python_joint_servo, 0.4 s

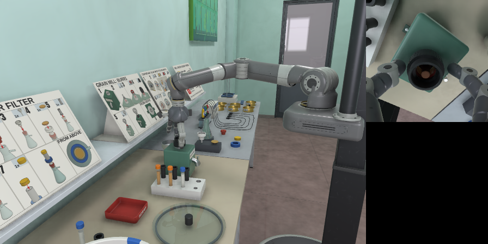R joints 19 83 83 89 127 -100 -36, 610 267 959, 0 0 -100, 72 -69 0, 67, tips 0 -47 176, 30 125 157, 0 44 178, -30 124 157. Torso joints 854. Camera -74 1260 1397, 53 -80 -28, -84 -55 -2
arm.servo_j([0.324, 1.454, 1.445, 1.559, 2.223, -1.742, -0.624])
arm.gripper.move(0.067)
arm.move_thumb(0.000, -0.047, 0.176)
arm.move_index(0.030, 0.125, 0.157)
arm.move_middle(0.000, 0.044, 0.178)
arm.move_ring(-0.030, 0.124, 0.157)
torso.move(0.854)

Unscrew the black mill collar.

arm.servo_j([0.302, 1.310, 1.300, 1.567, 2.299, -1.558, 0.123])
arm.move_thumb(0.000, -0.046, 0.176)
arm.move_ring(-0.030, 0.124, 0.158)
torso.move(0.852)
